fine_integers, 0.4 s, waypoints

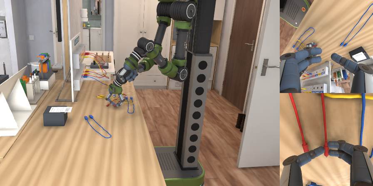R 470 170 807, 0 10 -99, -95 32 3, 7, tips 0 -13 128, 12 11 130, -12 11 130. L 421 367 1035, 22 -26 -94, 76 65 0, 21, tips 0 19 130, 12 -19 131, -12 -19 131. Base. Camera 529 1758 1429, -13 -94 -31, -99 12 5
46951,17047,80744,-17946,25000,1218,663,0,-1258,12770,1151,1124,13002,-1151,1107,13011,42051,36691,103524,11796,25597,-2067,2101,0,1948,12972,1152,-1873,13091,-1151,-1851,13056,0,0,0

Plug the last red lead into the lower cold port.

46976,17047,83451,-17947,25009,1226,0,0,-1058,12768,1151,891,12883,-1151,871,12905,42033,36672,103534,11797,25599,-2060,2082,0,1934,12970,1151,-1862,13099,-1151,-1824,13043,2,15,0
